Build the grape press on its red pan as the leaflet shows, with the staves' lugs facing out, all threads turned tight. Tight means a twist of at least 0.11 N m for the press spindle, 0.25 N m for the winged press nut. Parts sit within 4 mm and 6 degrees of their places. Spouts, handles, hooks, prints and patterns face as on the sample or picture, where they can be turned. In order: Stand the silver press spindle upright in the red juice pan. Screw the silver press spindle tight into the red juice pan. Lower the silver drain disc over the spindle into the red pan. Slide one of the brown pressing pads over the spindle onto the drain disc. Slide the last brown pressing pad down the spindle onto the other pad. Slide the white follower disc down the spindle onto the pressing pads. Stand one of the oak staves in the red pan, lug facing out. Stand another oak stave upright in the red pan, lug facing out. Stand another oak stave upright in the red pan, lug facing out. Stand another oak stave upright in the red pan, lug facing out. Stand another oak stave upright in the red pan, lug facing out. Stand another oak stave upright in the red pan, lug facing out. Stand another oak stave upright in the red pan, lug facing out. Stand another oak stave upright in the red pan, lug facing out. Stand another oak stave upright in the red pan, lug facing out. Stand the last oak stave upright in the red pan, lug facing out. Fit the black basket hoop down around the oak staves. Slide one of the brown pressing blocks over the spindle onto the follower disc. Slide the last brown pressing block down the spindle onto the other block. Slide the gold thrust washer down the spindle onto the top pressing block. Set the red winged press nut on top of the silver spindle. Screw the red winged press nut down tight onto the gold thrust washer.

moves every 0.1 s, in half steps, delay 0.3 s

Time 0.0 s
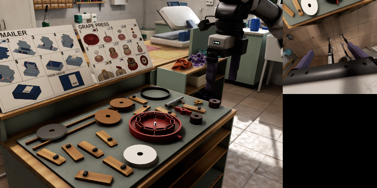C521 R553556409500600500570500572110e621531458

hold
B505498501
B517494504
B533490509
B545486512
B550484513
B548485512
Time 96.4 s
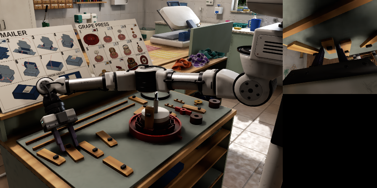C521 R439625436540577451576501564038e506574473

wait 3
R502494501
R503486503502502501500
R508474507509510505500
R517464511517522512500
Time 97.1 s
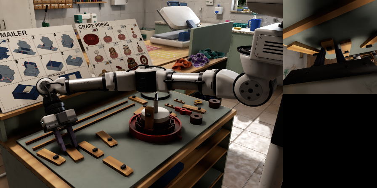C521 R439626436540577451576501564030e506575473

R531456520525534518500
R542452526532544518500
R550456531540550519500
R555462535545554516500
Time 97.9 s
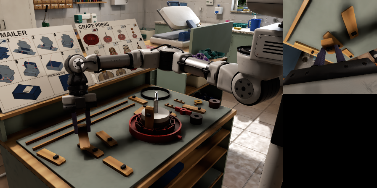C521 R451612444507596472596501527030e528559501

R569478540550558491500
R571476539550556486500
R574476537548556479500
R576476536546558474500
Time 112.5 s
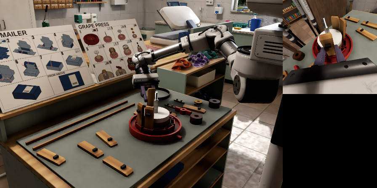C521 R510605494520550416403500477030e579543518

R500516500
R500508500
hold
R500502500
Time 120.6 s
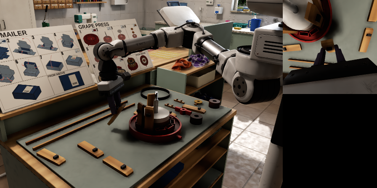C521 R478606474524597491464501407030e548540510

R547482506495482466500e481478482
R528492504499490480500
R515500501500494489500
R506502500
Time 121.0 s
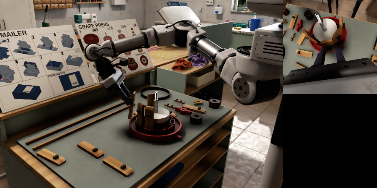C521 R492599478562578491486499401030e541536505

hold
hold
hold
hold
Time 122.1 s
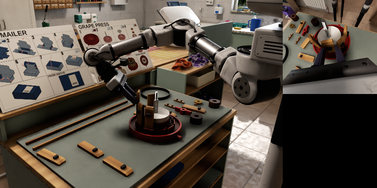C521 R496599478570571494491500400030e540536504

R500520500e492494493
R500524500e491496495
R500524500
R500516500
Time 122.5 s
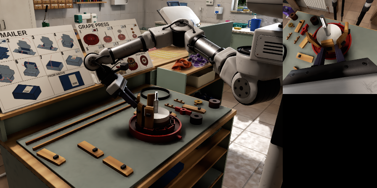C521 R496603478571571495491501400030e539536503

R500510500
hold
hold
R500502500500500500510
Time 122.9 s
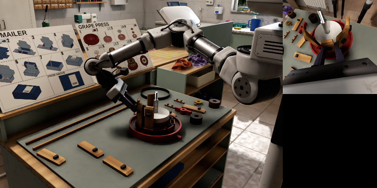C521 R496607478571571495491501400030e538536503

R500502500500500500505
hold
hold
hold
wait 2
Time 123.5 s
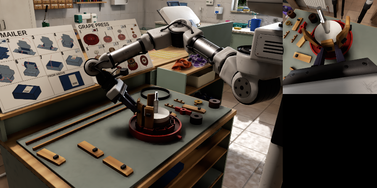C521 R496607478571570495492501400034e537537503

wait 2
R496496501
R489492500
R481482495502502505500
R473474486502504513508
R466476471505510527500
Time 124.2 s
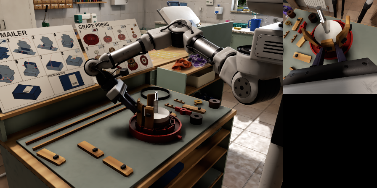C521 R496607478571571495492501400035e537537503

R460486453506518541500
R454506439510524555500e538476512
R449524430513526562500e542506526
R448534428518528566500e535536534
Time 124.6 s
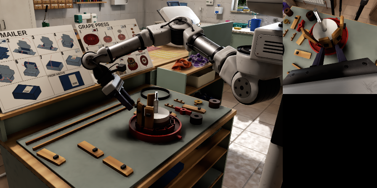C521 R490603475563577494488502401038e538533501

R445536429522528568500e521532525
R445536429527528567500e498518506
R445532429529528566500e474508489
R446532431531528562500e446514474
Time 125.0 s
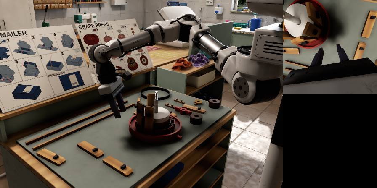C521 R480606461524597495469503405043e545533506

R449528435534528559500e418518455
R456524439531524554500e409510439
R465518449529520544500e411506429
R476510466521516531500
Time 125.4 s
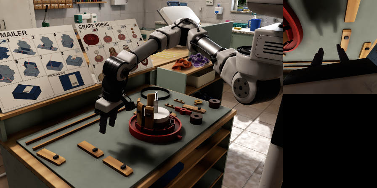C521 R469614447479596516449503414043e540536504

R486506480515510518500
R492504493507504509500
hold
hold
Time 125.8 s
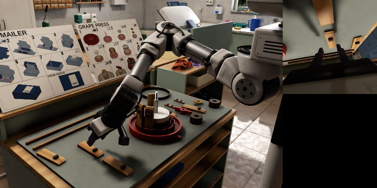C521 R462618436454580538437501423043e522538491

hold
hold
R499510502500502500500
R496522505
R494534506
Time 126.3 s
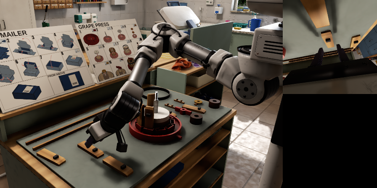C521 R461618435452577542435501424043e520539488

R493538508
R495530507
R497516503
hold
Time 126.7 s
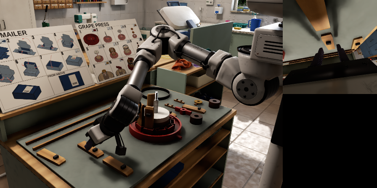C521 R460622436452577542434501424043e519541488

hold
R500500500500500500460
R500500500500500500460
R500500500500500500460
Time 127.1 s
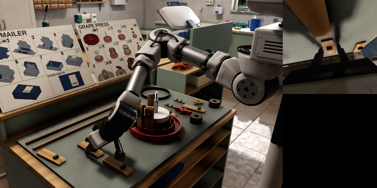C521 R459626437452577542434501424043e518544488

hold
hold
R500500500500500500468
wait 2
R499494502499500497500
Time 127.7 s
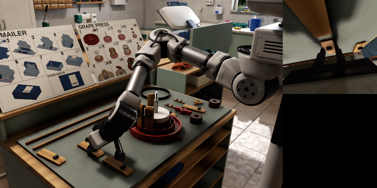C521 R459626437452577542434500424030e518544488

R502488507497500497500
R513476522490500488500
R525466541479500475500
R540458566467502462500
R551456582458502453500
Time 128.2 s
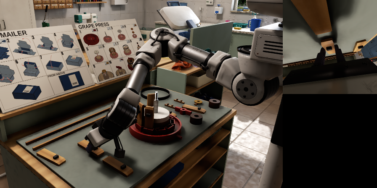C521 R460625438454579541435501424030e519543489

R556452591453500447500
R560450592450500444500
R560446592450500444500e572532541
R560446592450500444500
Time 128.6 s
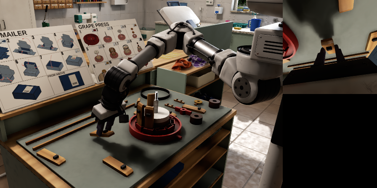C521 R468616452479596519434501425030e537539504

R562450593450500444500
R562454593451500442500e506502502
R559464590452498444500e486480491
R554472579458498451500e474472484
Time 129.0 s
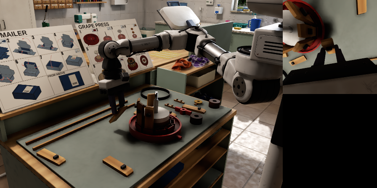C521 R481604471519597483434500425030e554544513

R548484556468500461500e477484487
R540494530478500473500e488492493
R535500504488498485500e504492499
R529504489
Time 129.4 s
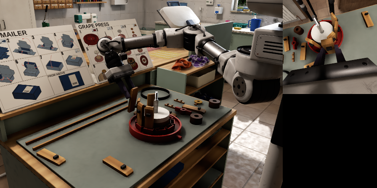C521 R493597490552571453434499425030e552542512

R522504487501500498500
R512504490
R505502493
hold
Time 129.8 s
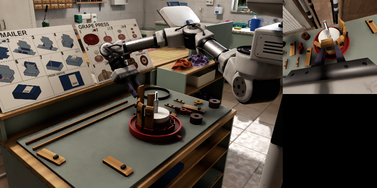C521 R499597490557565450435499424030e553540512

hold
R502500501
hold
hold
hold
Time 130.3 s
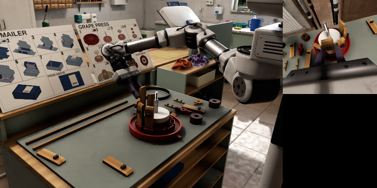C521 R500597489557565450434500425030e555540512

R500504500
R500510500
R498516499501498498500
R498518499
R500518500
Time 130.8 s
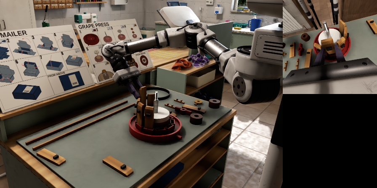C521 R501598489557565450434500425030e555540512

R500518500
R500522500
R500526500
R500522500
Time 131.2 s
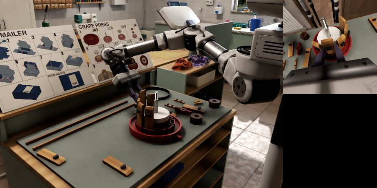C521 R500602489558564451435501424030e554542512

R500516500
R500508500
hold
hold
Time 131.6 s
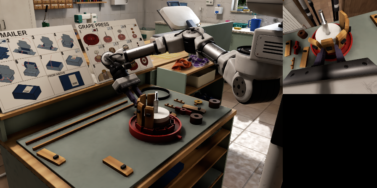C521 R500606489558564451435501424030e553545513

R500502500500500500510
R500502500500500500505
hold
hold
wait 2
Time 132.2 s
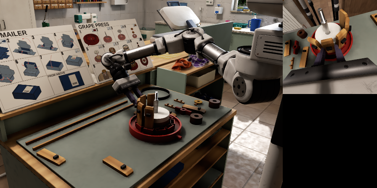C521 R500607489558564450435501424034e553545513

hold
hold
hold
R497498503
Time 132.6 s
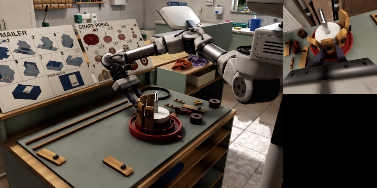C521 R500607489558564450435501424035e553545513

R491494507501500503500
R486492514506500506500
R482488519513500516508
R478486526525502526500
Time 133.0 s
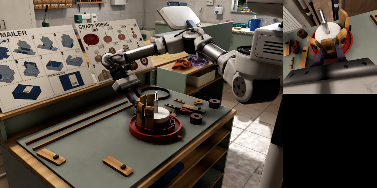C521 R500607489558564450435501424035e553545513

R476484532531504537500
R477486534539506544500
R479488535546506549500e578460507
R476486536547506551500e586494516
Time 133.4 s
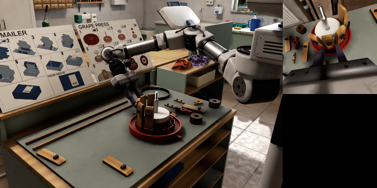C521 R496605493550575457434501425042e555541513

R476482538547506551500e585514518
R476480538548506549500e577506511
R476478538550506550500e572506507
R477476539550506550500e563500502
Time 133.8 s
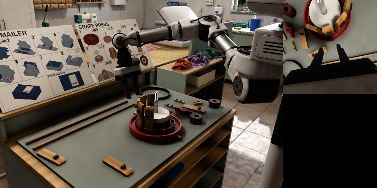C521 R492602500519597483431501427043e570533514

R479476539551506548500e556494497
R481476534546506542500e542514502
R483476528540504536500e530524505
R488482521528504527500
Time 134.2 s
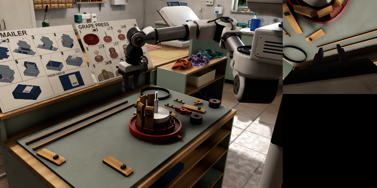C521 R487598508483597518428500431043e585535516

R493490514517502517500
R495494507510500508500
R499498504504500501500
hold
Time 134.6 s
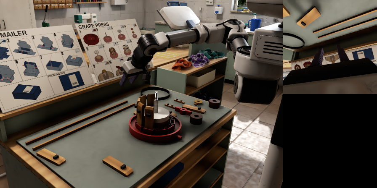C521 R483593514460580545425500433043e592537516

hold
B499500500
B494496500
B484487500
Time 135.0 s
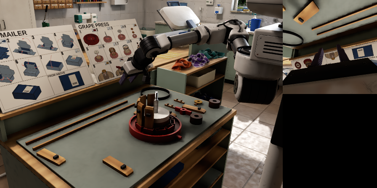C521 R483592515458577548425500434043e593537516

R503498499 B472478500
B462470500
B455466500
B452463500
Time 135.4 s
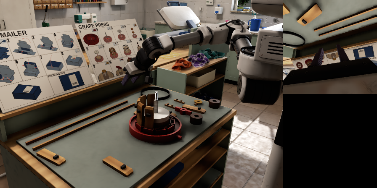C521 R487593514458577548425501434043e596537516

B453464500
B457467500
B464472500
B473479500
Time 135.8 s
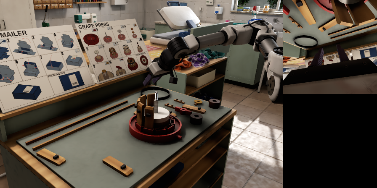C521 R512592513458577548425501434043e618537515

B485488500
hold
hold
hold
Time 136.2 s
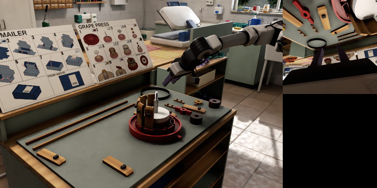C521 R530592512458577548425500434043e639537514

hold
hold
hold
hold
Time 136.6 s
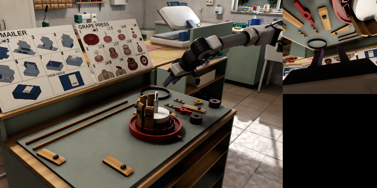C521 R530592512458577548425501434043e640537514

R500516500
R500534500
R500564500
R499586502
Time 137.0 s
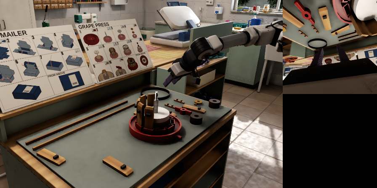C521 R530593512458577548425501434043e640537514

R500592500
R500582500
R500558500
R500534500
